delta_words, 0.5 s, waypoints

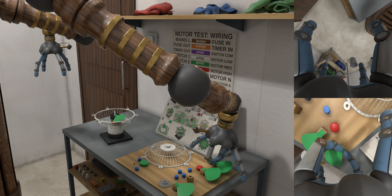R 284 598 1042, -12 98 14, 76 0 65, 7, tips 0 -13 163, 132 0 168, 0 13 164, -136 0 166. L -572 309 1639, 0 100 0, 77 0 -64, 195, tips 0 110 179, 110 0 179, 0 -110 179, -110 0 179. Base. Camera 634, 0 28 96, 100 1 0

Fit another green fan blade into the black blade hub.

R left 1 up 26 ccw 1 close 7t500504497i497500502m500494496r506500504 L right 0 tipaway 0 B500500500
